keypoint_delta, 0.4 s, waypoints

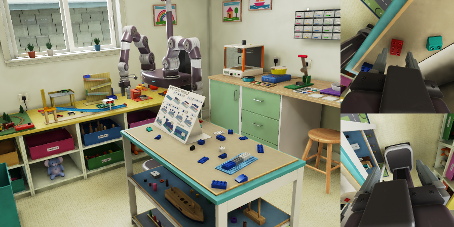R -368 567 2250, 0 100 0, -53 0 85, 94. L 157 683 2006, 0 100 0, -40 0 -91, 49. Base. Camera 731, -2 31 95, 100 5 0

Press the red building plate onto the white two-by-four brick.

R499500500501500501501500501 L500502502500499499500500499 B500500500
